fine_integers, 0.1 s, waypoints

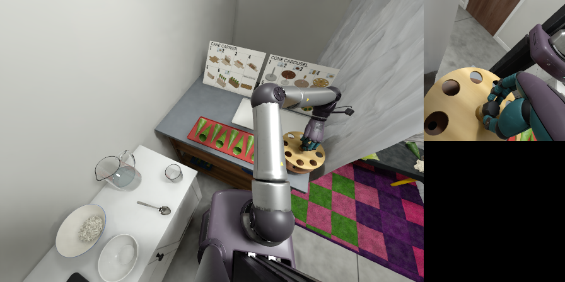R 431 -256 151, 0 -1 -100, -99 13 0, 25, tips 16 27 124, 24 66 125, 6 67 125, -10 41 57, -22 41 51. Base. Head 8 58. Camera 11 162 760, 52 7 -85, 14 -99 0
43147,-25591,15130,20648,-23573,191,2485,1550,2668,12385,2393,6601,12464,609,6704,12491,-1010,4120,5675,-2154,4096,5130,0,0,0,1411,10123

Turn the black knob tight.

43133,-25473,15129,18804,-25157,-7,3159,1544,2262,12389,2413,6994,12462,613,7114,12497,-947,4071,5732,-2091,4020,5184,37,56,-5,1289,10101
